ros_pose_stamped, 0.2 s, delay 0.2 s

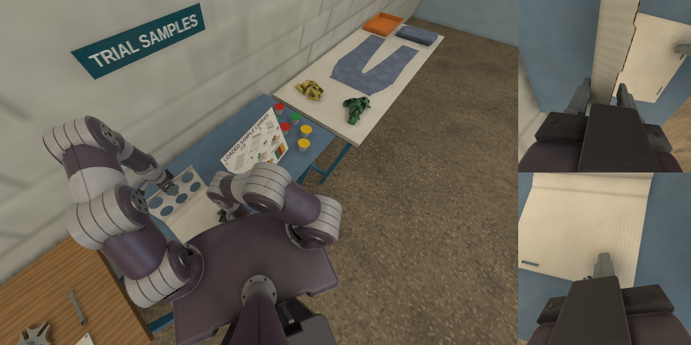R 294 103 21, 43 52 -74, 77 -63 1, 0. L 430 277 170, 1 1 -100, -86 -50 -1, 50. Base. Camera 1 -19 919, 46 -14 -88, -30 -95 0
right_pose: {position: {x: 0.2940, y: 0.1032, z: 0.0207}, orientation: {x: -0.843, y: -0.400, z: -0.328, w: 0.151}}
right_gripper: {position: 0.0000}
left_pose: {position: {x: 0.4299, y: 0.2774, z: 0.1701}, orientation: {x: -0.867, y: 0.498, z: -0.001, w: 0.006}}
left_gripper: {position: 0.0500}
base: {forward: 0.0000, left: 0.0000, turn_left: 0.000}

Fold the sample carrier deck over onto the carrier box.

right_pose: {position: {x: 0.2941, y: 0.1028, z: 0.0113}, orientation: {x: -0.845, y: -0.401, z: -0.320, w: 0.149}}
left_pose: {position: {x: 0.3505, y: 0.2314, z: 0.1624}, orientation: {x: -0.867, y: 0.498, z: 0.004, w: -0.001}}
left_gripper: {position: 0.0497}
base: {forward: -0.0001, left: -0.0001, turn_left: 0.000}
